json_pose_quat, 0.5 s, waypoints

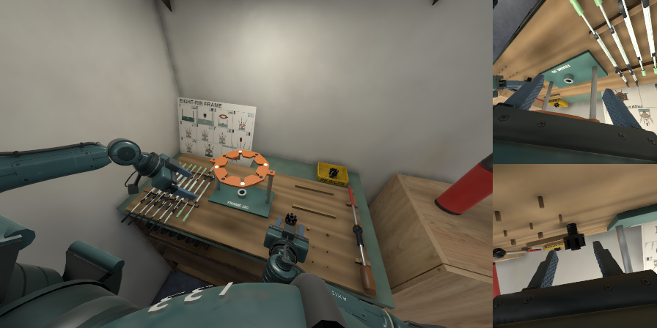R 426 -15 826, 89 -8 -46, 9 100 0, 58. L 403 329 922, 38 -44 -81, 75 66 0, 96. Base. Head 19 40. Camera 110 28 1328, 72 25 -64, 33 -95 0
{"right": {"position": [0.426, -0.015, 0.826], "rotation": [0.521, 0.035, 0.852, -0.024], "gripper": 0.058}, "left": {"position": [0.403, 0.329, 0.922], "rotation": [0.279, 0.395, 0.866, -0.126], "gripper": 0.096}, "base": [0.000, 0.000, 0.000], "head": [0.332, 0.699]}

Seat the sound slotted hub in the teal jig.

{"right": {"position": [0.460, -0.018, 0.809], "rotation": [0.518, 0.035, 0.854, -0.025]}, "head": [0.331, 0.699]}
